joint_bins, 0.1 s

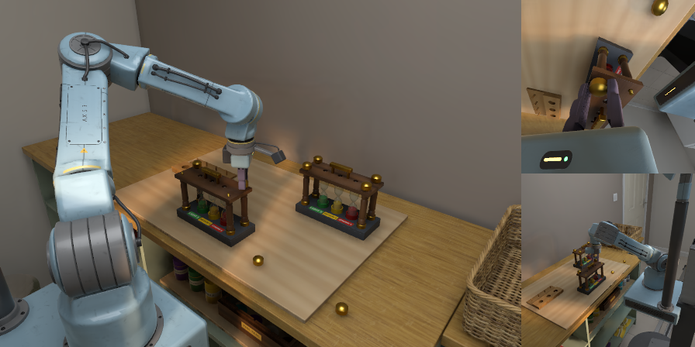R joints -64 56 -85 122 39 82 161, 461 65 167, 0 1 -100, -83 -55 -1, 25. Torso joints 571. Base. Camera -135 -514 614, 67 59 -45, 65 -76 -1

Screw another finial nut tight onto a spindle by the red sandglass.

128 128 128 128 128 128 128 1 128 128 128 128
